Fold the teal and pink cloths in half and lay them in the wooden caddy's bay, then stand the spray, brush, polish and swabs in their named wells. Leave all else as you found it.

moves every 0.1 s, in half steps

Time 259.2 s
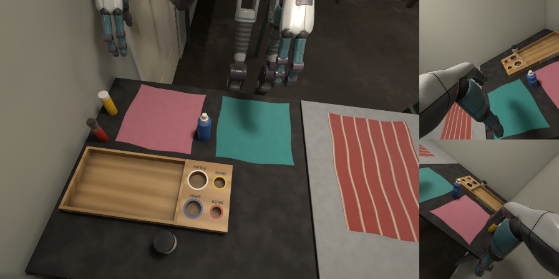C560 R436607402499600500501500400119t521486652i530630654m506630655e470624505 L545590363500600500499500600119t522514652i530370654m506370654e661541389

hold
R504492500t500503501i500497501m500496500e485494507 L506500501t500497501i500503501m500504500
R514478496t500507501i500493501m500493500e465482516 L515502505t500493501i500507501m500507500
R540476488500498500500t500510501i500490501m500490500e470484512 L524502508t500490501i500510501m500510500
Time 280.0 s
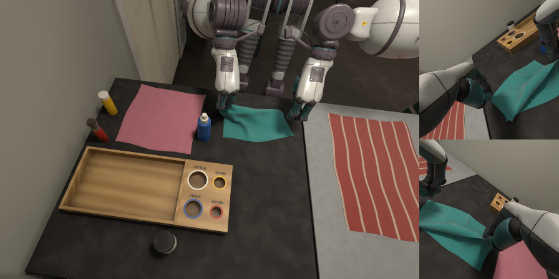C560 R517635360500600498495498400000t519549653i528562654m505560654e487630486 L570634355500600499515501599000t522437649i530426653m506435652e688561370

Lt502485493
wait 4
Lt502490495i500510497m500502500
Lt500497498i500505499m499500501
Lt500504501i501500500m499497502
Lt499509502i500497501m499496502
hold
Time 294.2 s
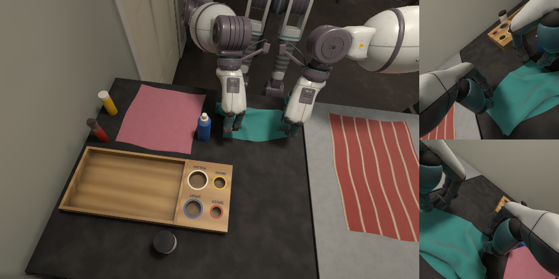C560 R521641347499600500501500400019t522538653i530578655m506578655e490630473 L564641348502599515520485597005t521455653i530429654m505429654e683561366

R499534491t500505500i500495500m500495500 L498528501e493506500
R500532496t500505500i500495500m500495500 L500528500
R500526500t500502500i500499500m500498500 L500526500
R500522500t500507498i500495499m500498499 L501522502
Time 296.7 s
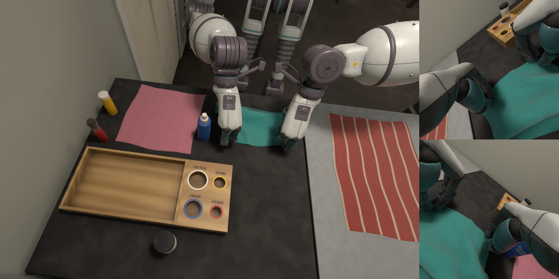C560 R519649340500600501500501400011t522540655i530572655m506571654e491630470 L563649340503599516519484597003t521455653i530434653m506430653e680564366

R491504475t499507498 L498506468499498498500i500490503m500497502
R492502477t500505498 L498506468i501489503
R492502477498502501500 L498506471500498500500m499496502
R494502475t500502499i500502501 L498508468i501488503
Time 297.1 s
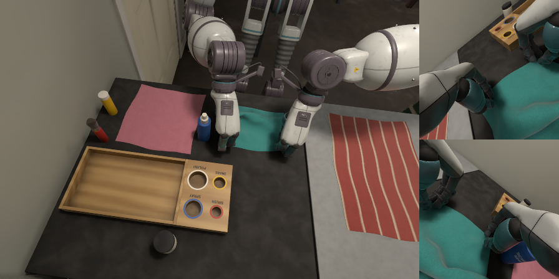C560 R517649335499600501499501400002t521548652i530570654m506571654e491630466 L562649334503599516518484597003t521455653i530432653m506431654e678564365

R495504477t500498500 L500506467i501487503m499495502
R493504478t500497501i500503501 L500506467i500487504
R492504477t500497501i500504501 L497508466i500487504
R492504477500502500500t500498501i500505501 L497508466500498500500m500495502
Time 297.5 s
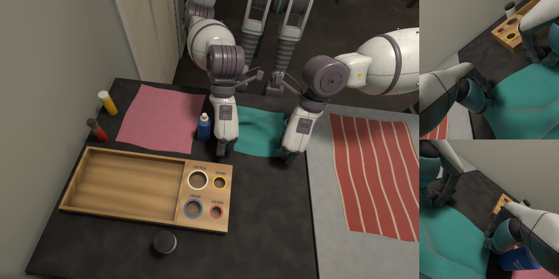C560 R516649331499600500498500400004t522545653i530569654m506571654e491629463 L562649329502599516518484597004t521455653i530431654m506430654e677563364

R492504477i500505501 L497508466i500486503
R492504477 L498508468499498498500
Ri500503501 L499508477i501486503m500495502
R496506491
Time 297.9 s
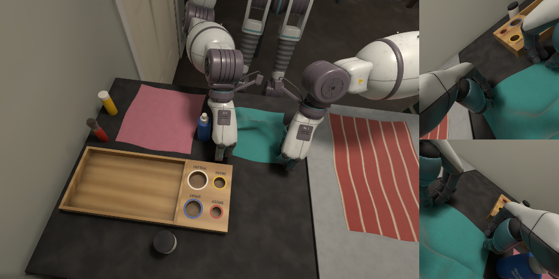C560 R515649328500600501497501400010t522542654i530573655m506571654e491629459 L561648324502599515517484597005t521455653i530430654m506429654e675563363

Rt499503499i500499500 L503508493i501487504
Rt499504499 Li501487504
R498502497t499505499 L503506493i501487504
R498488497t499504499i500498500 L503492493m499498502
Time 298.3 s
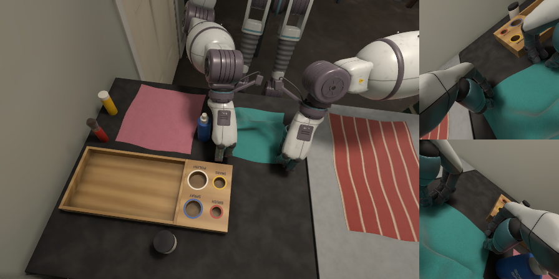C560 R515649327499600500497500400007t522544654i530573655m506571654e491629459 L561648324502599515517485597007t521455653i530429655m506427655e676563363

R498470501t499503499i500498499 L502474496
R500452519 L501456516498498501500m500501500
R502450544t500499500 L500450545496500500500i499506498m500503498e517482501
R505466571 L502466573493500500500i499511497m501503498e518494505
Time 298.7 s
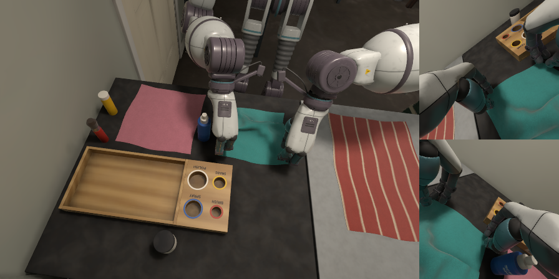C560 R515641331499600500497500400004t521547653i530571654m506571654e490629460 L561641327502599514516486598012t521455653i531418658m505426656e678561363

R506488584 L503488586491500501500i499510497e516510514
R506502591 L503502593491500501500i500506498e514522517
R505502589 L503502593491500501500e509524518
R506502591501500497500 L503502593491500501500i500501500m500501500e504528517
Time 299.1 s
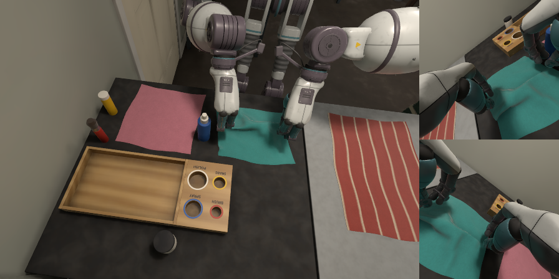C560 R516639349499600500497499400005t521545653i530571654m506571654e488630476 L562639345500600507516493598006t521455653i530429654m506428655e681564367

R505506589 L505506592491500501500e501530516
R504520581 L504520583493500500500e496536517
R503534564 L503534567493500500500e492538517
R502546537 L500546538e491532515
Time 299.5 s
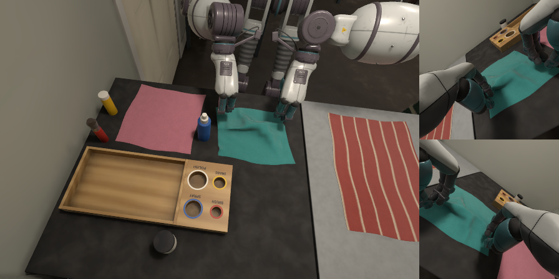C560 R517643365500600499497499400005t521545653i530571654m506571654e487630494 L563642362500600500516500599006t521455653i530429655m506429655e681571370

R501544513 L499546513e493522512
R500530500 L499530498
R500518500 L500518500
hold
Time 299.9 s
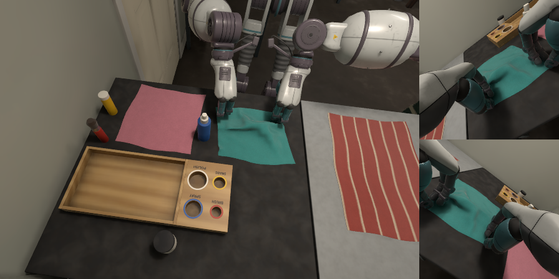C560 R517649367500600500497500400005t521545653i530571654m506571654e487629498 L563649364500600500516500599006t521455653i530429655m506429655e680574372

L501502502
Rt501499500
hold
Lm499500500
R500502500
R500504500m499500501
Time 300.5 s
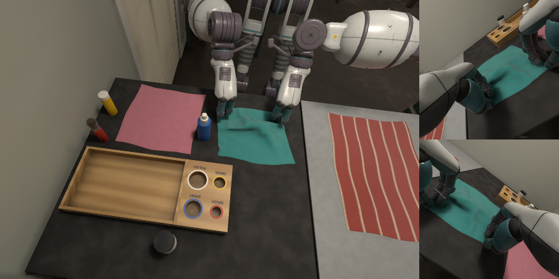C560 R517649367500600500497500400006t522545653i530571654m506571654e488629498 L563649364500600500516500599006t521455653i530428655m505429655e680574372

Rt500502500 L502504499
Rt500505499i500498500m500499500
Rt501508498i500496499m500498499
Rt500505498 L501504502
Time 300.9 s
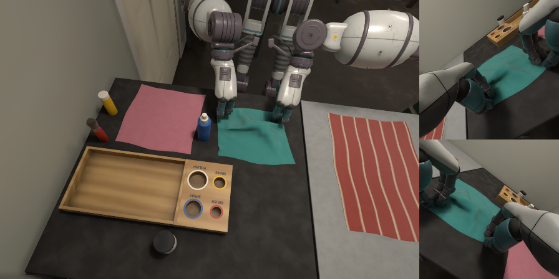C560 R517649367500600499497499400000t522549652i530569654m506570654e488629498 L563649364499600500516500599006t521455653i530429655m505429655e680574372

R503504508t500501500i500498500m500499500 L504504507i500501499m501499499
R506504517t499498501i500501500 L507502515
R508504523 L509502521m501499500
R509504525t500498501 L510502522t500501501m500500501
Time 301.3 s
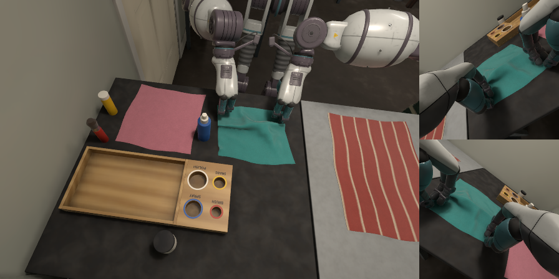C560 R518649370500600499498499400000t521549652i530569654m506571654e488629501 L564649366500600500516500599005t521454653i530429654m506428654e681574373

R508504523 L509502521t500499500m500499500
R508504523t500498500i500501501m500499500 L507502519t501495498i500503499m500501499
R508504523 L507504519t501493498i500505499m500503499
R508504523 L507502519t500496499i500504499m500502500
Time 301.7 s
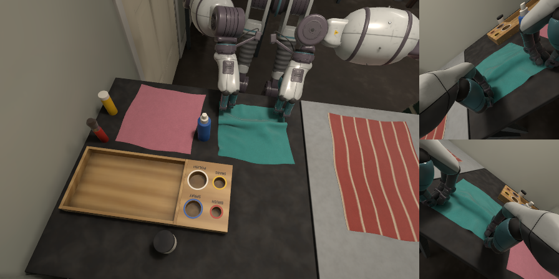C560 R520649374500600499497499400003t521547652i530571655m505571654e489628505 L565649370500600500516500599000t522448651i530430654m506429653e683576375

R508506523t500498501i500501500m500501500 L506502520t500496499i500504499m500502500
R508506523 L507502519t500498500
R509506525i500498499m500501500 L507504519t500501500i500501500
R509506525t500499500i500496499 L509504521t500502501m500499500
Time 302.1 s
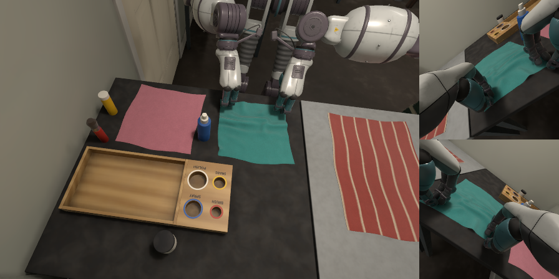C560 R521649378500600499497499400007t521545653i530575655m505571654e489628509 L567649374499600500516501599000t522448651i530429654m506431654e684577376

R508504523i500495499 L509504521t500503501i500501500
R508504523i500494498 L510504522t499507502i499500500m500498501
R510504522 L510504522
R509504521i500495498 L510504520i500503499
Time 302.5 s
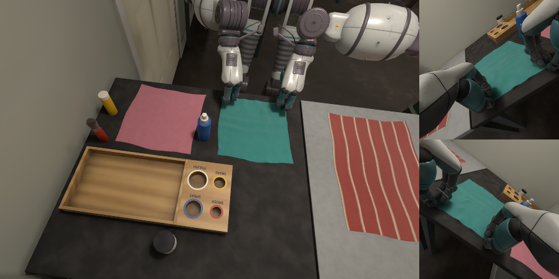C560 R523649383500600499497499400005t521545653i530569654m505572654e490627514 L568648378499600499516501599007t521454653i530425656m506429654e685578378

R505502516i500499500 Lt500502500
Ri500502501 L503506505i500505498
Li499506498
R500502500500502500500m501499500 L500504504
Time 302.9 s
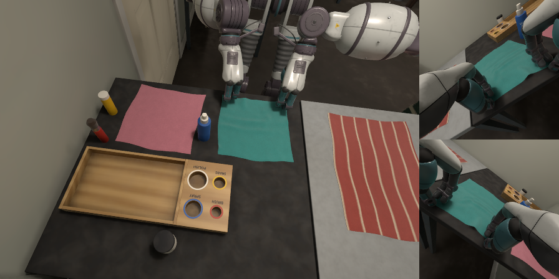C560 R523649384500600500498500400005t521545653i530570654m505572654e490626516 L569649378499600499516501599007t521455653i530427655m506429654e685578378

Li500506499
hold
Ri500502500m500499500 Li500499501m499501500
R502496499t500495500i500506500m500503500 L500498500t500505501i500493501m499497500
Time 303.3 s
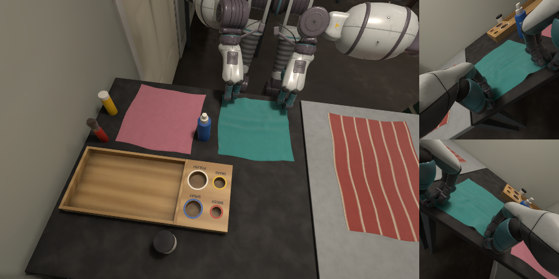C560 R523649384500600499497499400006t521545653i530571654m506572655e491626516 L569649379500600500516500599005t521455653i530431654m506428655e685578378

R502484499t500491500i500510500m500507500 L500486500t500509501i500489501m499493500
R500472493t500489500i500511500m500511500 L498474494t500511500i500486500m500488499
R497470485t500490500i500510500m500511500 L497470485t500511500i500488500m500489500
R495476474t500490500i500509500m500511500 L498476478t500511500i500489500m501490500e497482485
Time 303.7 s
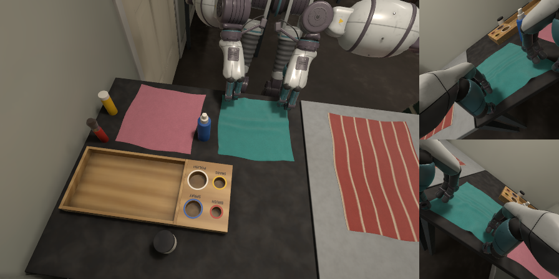C560 R523644382500600499497499400031t521533653i530584654m506584654e491627512 L569644377500600500516500599032t521467653i530416655m505415654e686577378

R494484466t500490500i500510500m500510500 L497482469500498500500t500511500i500490500m500490500e496482483
R495490458501498502500t500489500i500511500m500511500 L494488461t500511500i500489500m500490500e496484486
R494496454t500488500i500511500m500511500 L494494457500498500500t500511500i500489500m500489500e498486489
R495498451t500489500i500510500m500510500 L495498456500498500500t500510500i500491500m500491500e496486491
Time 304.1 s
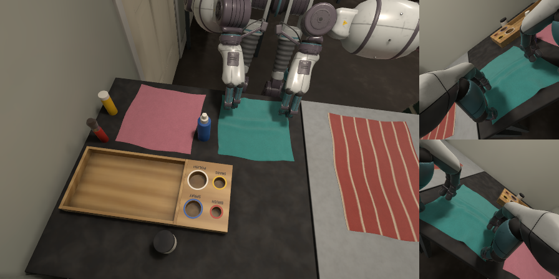C560 R522642373500600500498500400058t521519653i530597654m506597655e490630502 L568642369500600500515500599058t521481654i530402655m506402654e685573375

R495502451 L495502456500498500500e497488492
R495500451 L494500454500498500500e497488492
R496500453500498500500 L494500454500498500500i500499500e496490491
R496500453 L494500454500498500500e496490491
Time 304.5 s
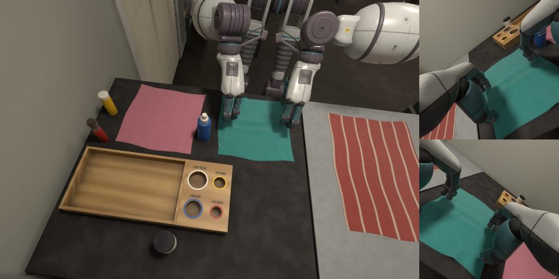C560 R521642363500600500498500400067t521514653i530602654m506602654e490631492 L567642360500600500513500599067t521486654i530399655m506398654e684571373

R495502451 L495502456500498500500e497490492
R493500452 L495500456e496490493
R495504458 L496504460500498500500e496494493
R497508466 L496508467e497498495
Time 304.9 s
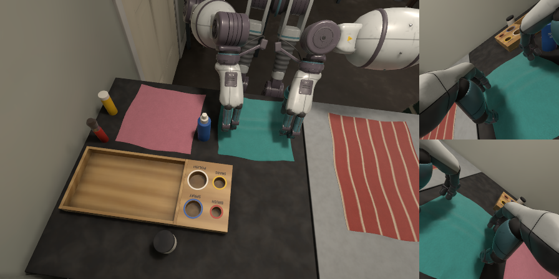C560 R520643354500600500498500400067t521514653i530602654m506602654e490631482 L565642351500600501512499599067t521486653i530399655m506398654e683569371

R498514475 L498512478e496502498
R497512485 L500514488e498502501
R500510496
hold
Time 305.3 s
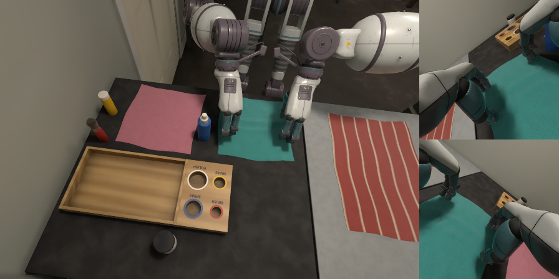C560 R520645351500600500498500400067t521514653i530602654m506602654e491631480 L565644348500600500512500599067t521486653i530399655m506398654e683569371

hold
R500500500
R501504502 L500506500
R504514507500498500500 L500516504500502500500
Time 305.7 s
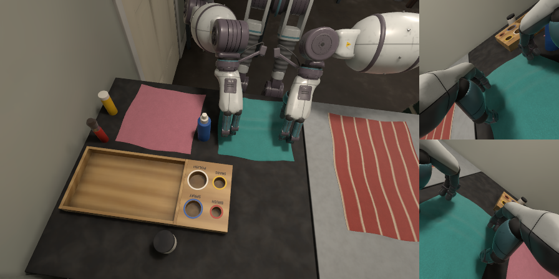C560 R520645351500600500498500400067t521514653i530602654m506602654e491631480 L565645349500600500512500599067t521486653i530399655m506398654e683569371

R506524510 L500524507500504500500
R506526513 L501524509498504501500
R505522508 L500520507500504500500
R503514505 L500514504500502500500
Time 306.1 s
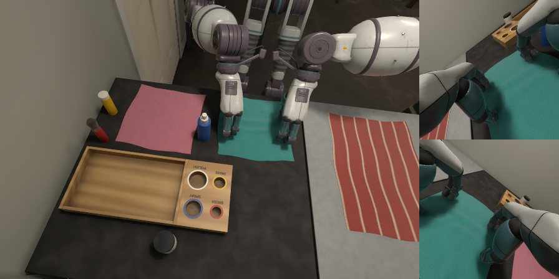C560 R521649353499600499499499400067t521514653i530602654m506602654e491631484 L565649350500600500515500599067t521485653i530399655m505398654e683571372

R501512502 L500512500t501501500
L501510502
R500510500t501500500 L501508502
R500508500 L500506500
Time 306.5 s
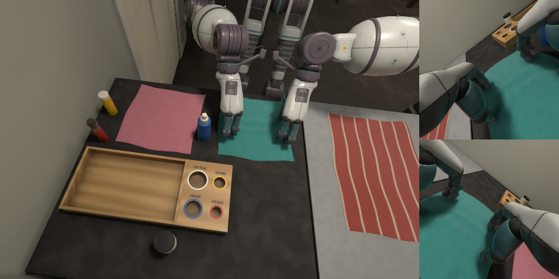C560 R521649353499600499499499400067t521514653i530602654m506603654e492631484 L565649350500600500515500599067t521485653i530398655m505398654e683571372

L500506500502500499500
R500506500i500499501m500499501 Lm501500501
L500504500
R499506498m500498501 Lt501501500
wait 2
R498506501
Lt500501500
Ri500501499
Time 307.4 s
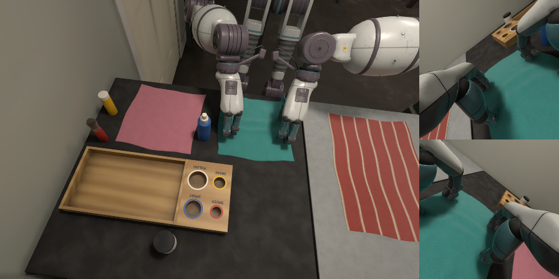C560 R521649353499600499499499400066t522514653i530601655m506602655e491631484 L565649350501600500515500599067t522486653i530399655m506398655e683571372

R499506503t500504500i500497499m500496499 L501504502500500500500t500497500i500503500m500504500
R499506506498500501500t500505500i500495499m500494499 L500506504498500501500t500495500i500505500m500505500
R500508507t500505500i500495500m500499500 L500506507498500501500i500505500m500505500
R500508507t500505500i500495500 L501506509t500495500i500505500m500505500
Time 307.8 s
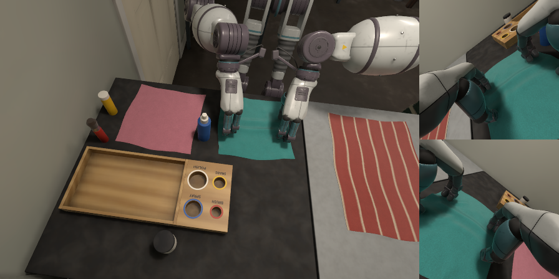C560 R521649354499600498499498400058t521519653i530596654m506599654e491631486 L565649351500600499515501599059t521482653i530403655m506403655e683572373

R499506506t500504500i500496500 L502506506t500496500i500505500m500505500
R499506506t500503500i500496500 L500506504t500496500i500505500m500505500
R499506506t500503501i500496501 L500506504i500505500m500505500
R500506507t500503501i500496501 L500506507t500496500i500505500m500506500
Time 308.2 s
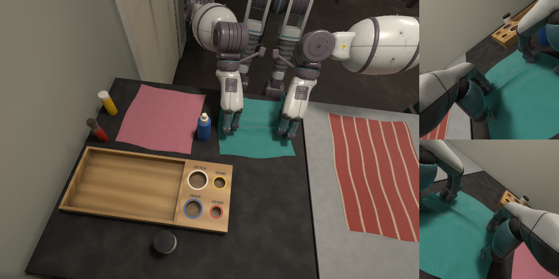C560 R521649356499600498499498400053t522523653i530591655m506601655e491631487 L565649352500600499515501599050t521478653i530408655m506409655e683572373

R500506507t500503500i500495500 L501506509t501496500i500506500m500506500
R500506507t500504500i500493500 L501506509t501496500i500506500m500506500
R499506506t500503500i500493500 L502506506t501496500i500507499m500506499
R500506507t500503500i500494500 L501506509t501496500i500503499m500506499
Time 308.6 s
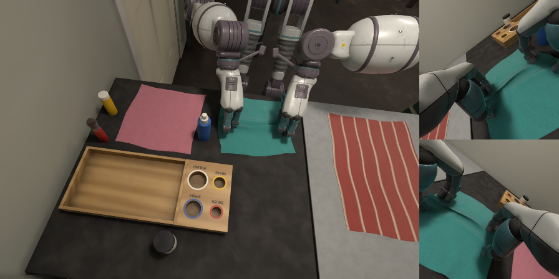C560 R521649357499600498499498400045t521528653i530586655m506601655e491631488 L565649353500600499515501599039t521474653i530413655m506416654e684573373

R500508507t500503500i500492499 L501506509m500505500
R500508507t500503500i500492499 L501506509t501497500i500498500m500504500
R500508507t500503500i500497499 L500506507t501497500m500504500
R500506507 L500506507m500505500
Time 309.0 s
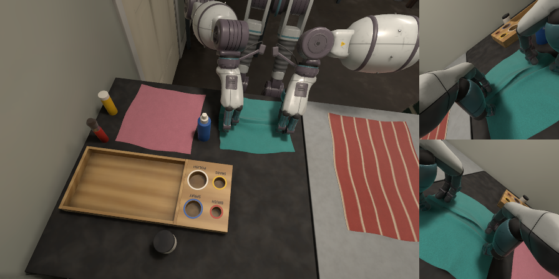C560 R521649358499600498499498400037t521533653i530580655m506601655e491631489 L565649355500600499515501599031t520468652i530412654m506421654e684573374

R500506507t501502501 L500506507t501498501
R500506507 L501506509t501498501m500505500
R501506509t501501501 L501506509t501497501m500506500
R501506509t501502500 L501508509t501497500i500499500
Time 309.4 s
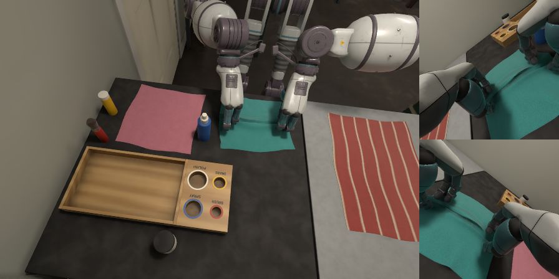C560 R521649360499600498499498400032t521538653i530581654m506601655e491631491 L566649356500600499515501599024t520463653i530412654m506426655e684574374

R500506507t501501500 L501508509t501497500m500506499
R500506507t501501501 L501506509t501497500m500502499
R501508509 L500506512
R501508509t501500501i500501500 L500506512t501498501
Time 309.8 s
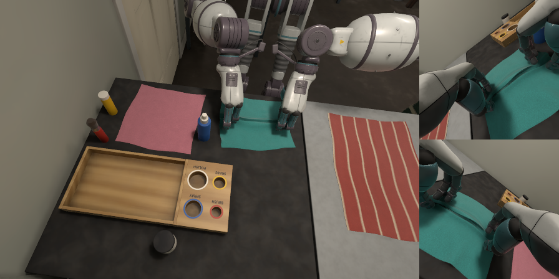C560 R521649361499600498499498400028t520543652i530582654m506601655e491631492 L566649358500600499515501599019t520458652i530411654m506427655e684574375

R500508507t501501501 Lt501499501
Lt501499501
R499506503t501500501 Lt501498501
Rt501501501
L500508500t501498500
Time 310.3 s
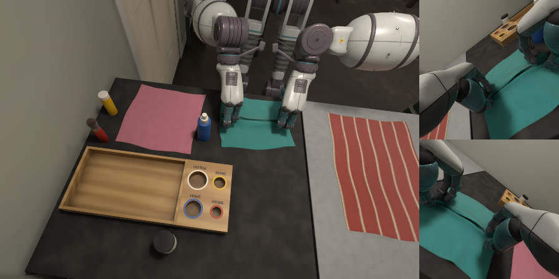C560 R521649362499600498499498400025t521547653i530583655m506601655e491631493 L566649358500600499515501599015t520454653i530411654m506427655e684574375

Rt501502501 L500508500t501496500i500499500
Rt501502500
Rt501503500 Li501506501m500510496
Rt501504500
Li501506501
